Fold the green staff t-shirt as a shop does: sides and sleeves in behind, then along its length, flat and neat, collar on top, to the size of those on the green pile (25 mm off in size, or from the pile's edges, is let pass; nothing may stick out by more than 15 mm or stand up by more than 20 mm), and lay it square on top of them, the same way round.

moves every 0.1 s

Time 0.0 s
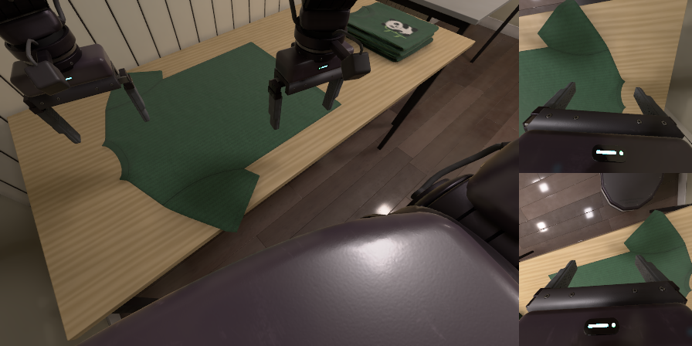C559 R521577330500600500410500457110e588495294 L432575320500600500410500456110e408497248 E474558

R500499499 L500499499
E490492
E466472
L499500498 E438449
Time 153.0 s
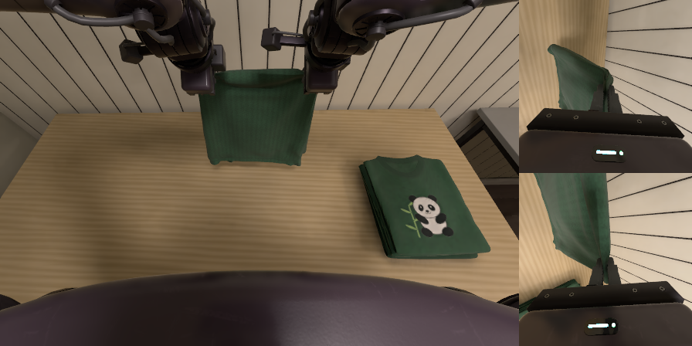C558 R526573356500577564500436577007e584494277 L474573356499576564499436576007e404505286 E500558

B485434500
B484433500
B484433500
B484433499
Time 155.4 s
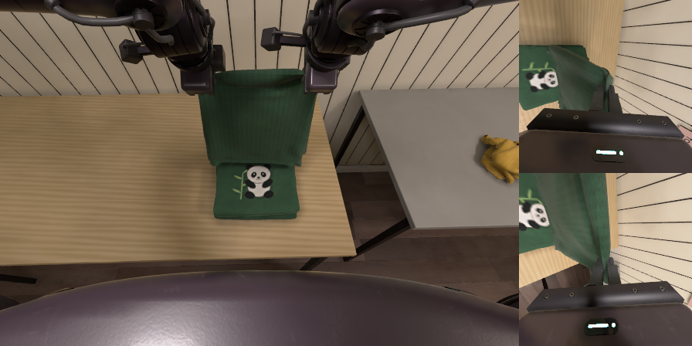C558 R526573356499577564500436577007e586494277 L474573356499577564500436577007e406505285 E500558

B499495500
hold
hold
hold
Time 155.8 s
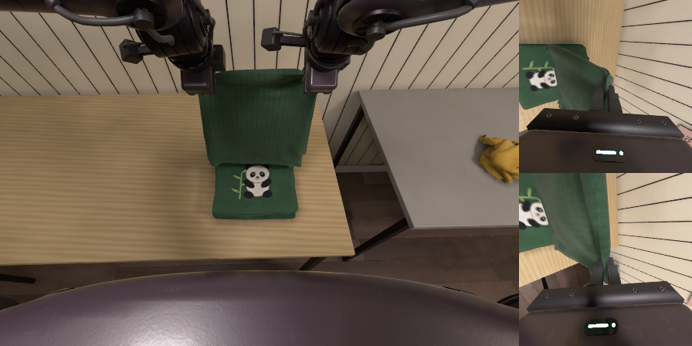C558 R526573356499577564500436577007e587494277 L474573356499577564500436577007e408505285 E500558

hold
hold
hold
hold
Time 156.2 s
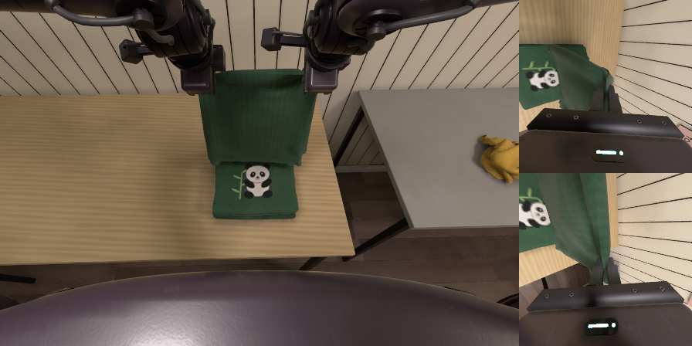C558 R526573356500577564500436577007e587494277 L474573356499577564500436577007e407505285 E500558

hold
hold
hold
hold
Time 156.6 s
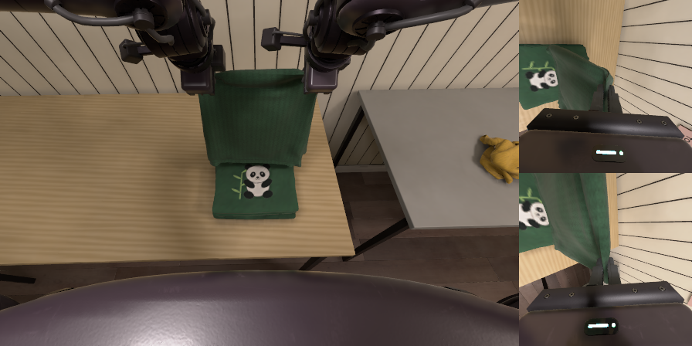C558 R526573356500577564500436577007e587494277 L474573356499577564500436577007e407505285 E500558

hold
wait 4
R500499500 L500499500
R500499502 L500499502
R500500505501499499500 L500500505
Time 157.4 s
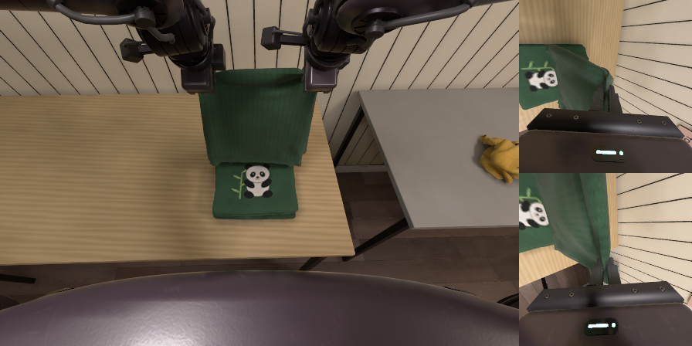C558 R526573357500577564500436577007e587494277 L474573357499577564500436577007e408506285 E500558

R500500509 L500500509501500500500
R500499512501500500500 L499499512
R500499514 L499499514501500500500
R499499516502500500500 L499500517
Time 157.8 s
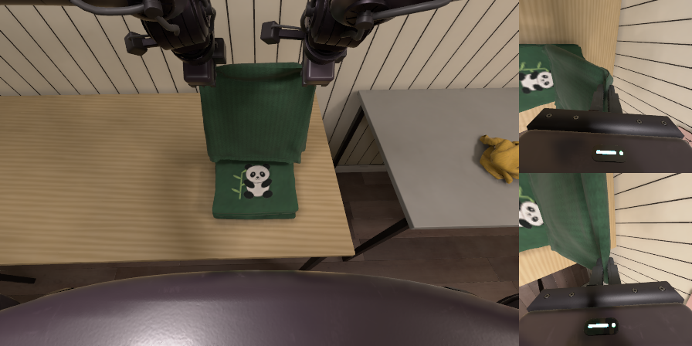C558 R526573363500576565500435576007e585495279 L474573363499576565500435576007e409507287 E500558

R499499519e495508513 L500500519502500500500
R500500521502500500500e497513516 L500500520
R500500522e496512515 L499500522502500500500
R500500523502500500500 L499499524
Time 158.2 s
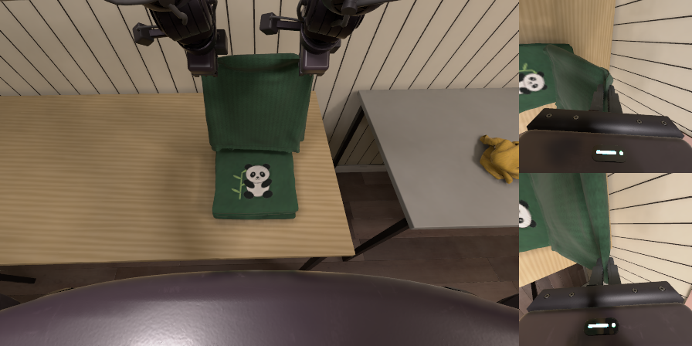C558 R525574373500575566500434575007e584499284 L473574373499575566500434575007e411508289 E500558

R499499524 L499499524502500499500
R499499525502500500500 L499500525502500499500
R499499525502500500500e491512514 L499499526502500500500e512504509
R500500526502500500500e493516516 L499499526502500500500e513503509
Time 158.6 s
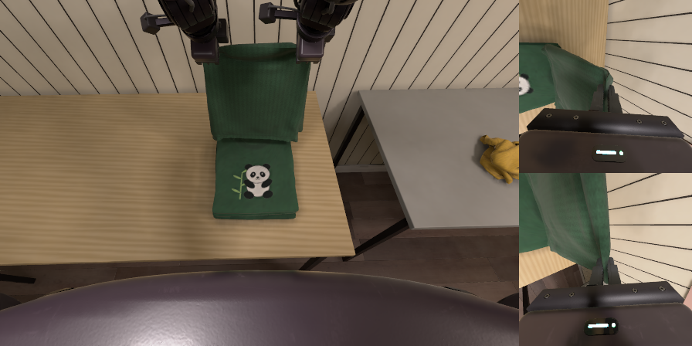C558 R525574385500573568500432573007e580503289 L473574385500573568500432573007e415510293 E500558

R500500526502500500500e491515515 L500499525502500500500
R500500525502500500500 L500500525502500500500
R499499524502500500500 L499500524502500500500
R498498523502500500500 L499499523502500500500
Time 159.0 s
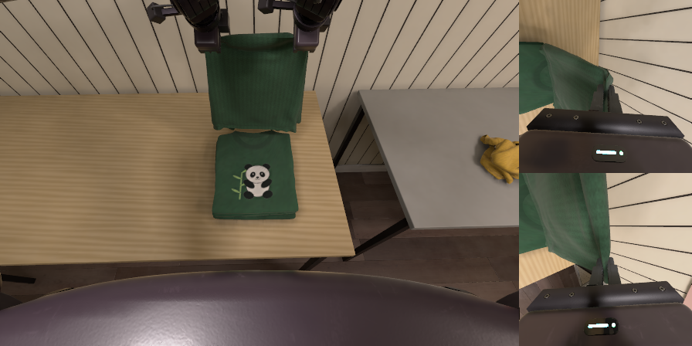C558 R525574397500572569500431572007e576507294 L473574397500572569500431572007e419513296 E500558

R499499522502500500500 L499499522502500500500
R499500520502500500500e488513512 L500499521
R500499519502500500500e490517513 L499500519502500500500
R501499517 L500499517
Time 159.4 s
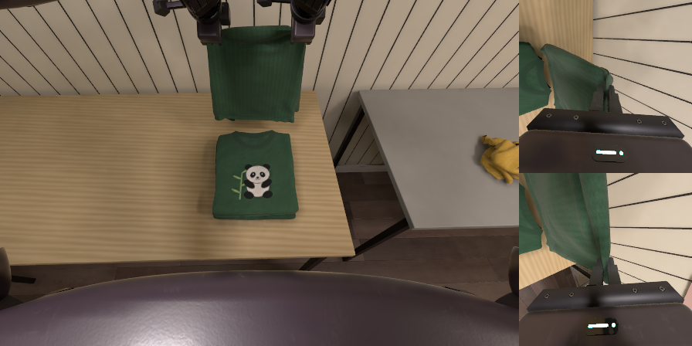C558 R525575406500571571501429571007e572512299 L473575406500571571501429571007e424515299 E500558

R500499514502500500500 L499499514502500500500
R499499511 L499498512
R500499508 L499498509
R500498506 L500499505
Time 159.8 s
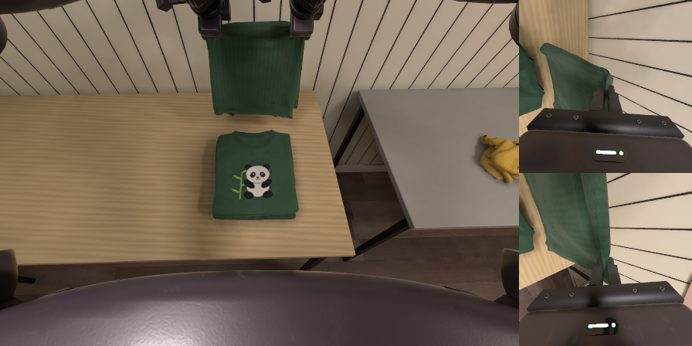C558 R525575412500570572500428570007e568515301 L473575412500570571501429570007e428517301 E500558

R500499503 L500499502
R500499500501500500500 L500499500
hold
hold
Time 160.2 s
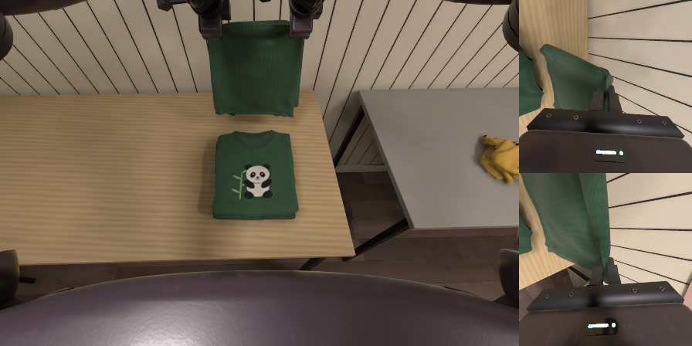C558 R524575413500569572500428569007e567515301 L472575413500570571501429570007e429518302 E500558

R501499498
hold
hold
hold
hold
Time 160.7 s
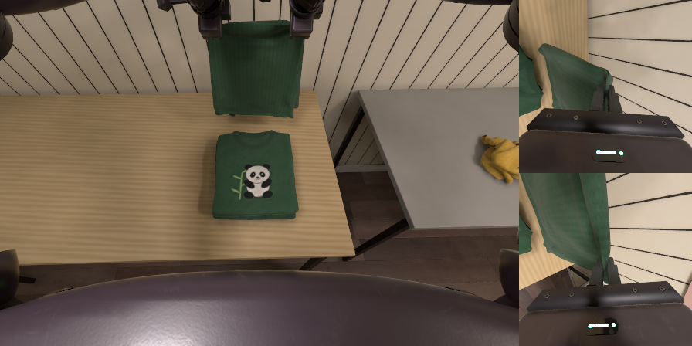C558 R524575413500569572500428569007e567515301 L472575413500570572501428570007e429518302 E500558

hold
hold
hold
hold
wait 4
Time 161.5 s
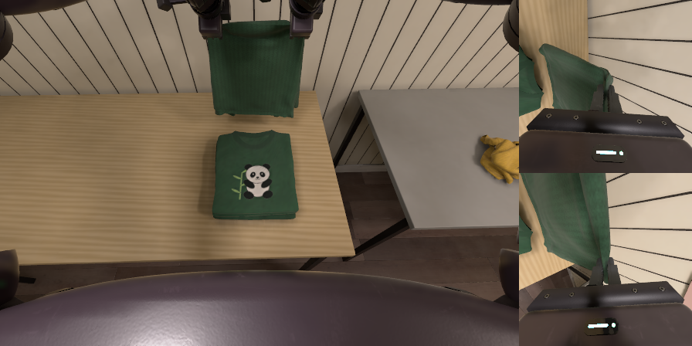C558 R524575413500569572500428569007e567515301 L472575413500570572501428570007e429518302 E500558

R500501498 L500500498501499499500
R499503498500499500500 L499502498
R499506497 L498506497
R499509497 L498509497
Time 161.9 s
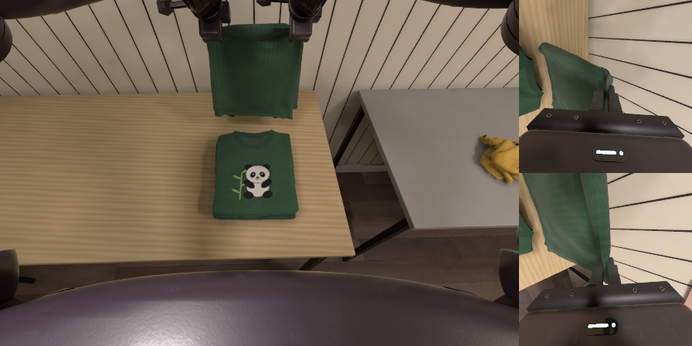C558 R524577412500570572500428570007e568516301 L472577413500570572500428570007e428519302 E500558

R498512497 L498512497e501505502
R498513497 L497514496501499500500
R497514496501499500500 L497515495
R497515496 L497515495
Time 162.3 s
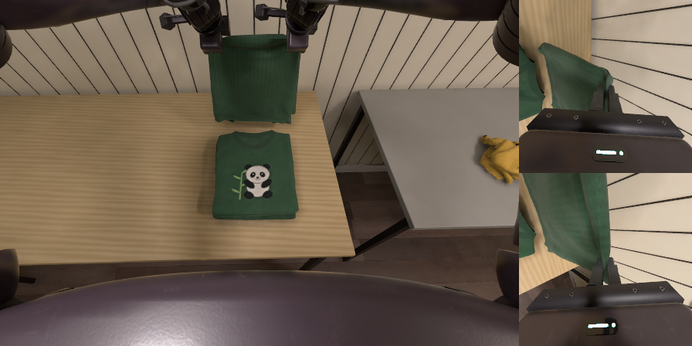C558 R523584412499569572499428569007e568518302 L471584411500569572499428569007e426520302 E500558

R498516496 L497515495501500500500
R498515495 L497515495
R498514495501500500500 L497514495
R498512495 L498512494501499500500
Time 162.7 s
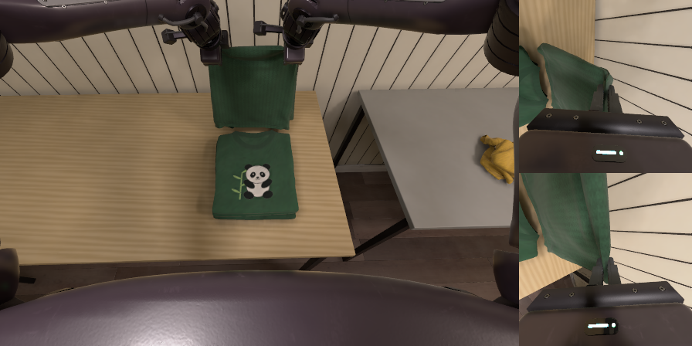C558 R522591411499569573500427569007e569521303 L470591410499569573499427569007e424523303 E500558

R499509495501499500500 L499509494
R500507494 L499507494
R501505493501500500500 L499505493501500500500
R500503491 L500503491
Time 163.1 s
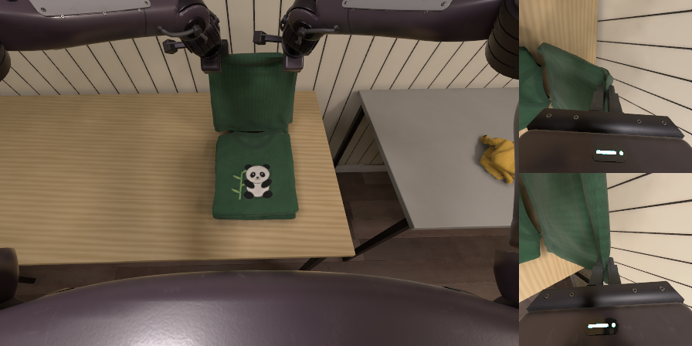C558 R521594408499568573499427568007e570522304 L469594408499568573499427568007e422525302 E500558

R500502489 L500502490
R500501488 L500501488e498498498
R501501486501500499500 L500501486501500500500
R501500485 L500500485
